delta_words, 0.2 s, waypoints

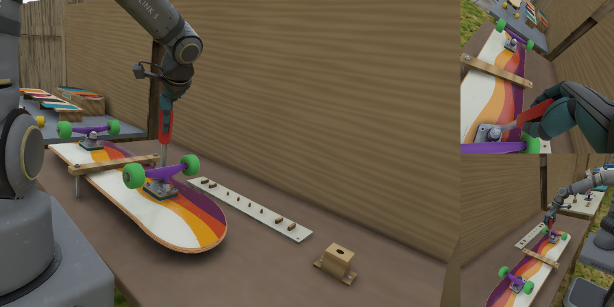R -141 143 651, -1 100 -2, -26 2 96, 23, tips 12 22 104, 18 56 105, 3 57 105. Base. Camera 377, 4 28 96, 99 -14 0

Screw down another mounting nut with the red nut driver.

R right 2 up 2 away 1 tipaway 1 cw 27 tipright 1 close 15t501515496i500491498m500493498 B500500500
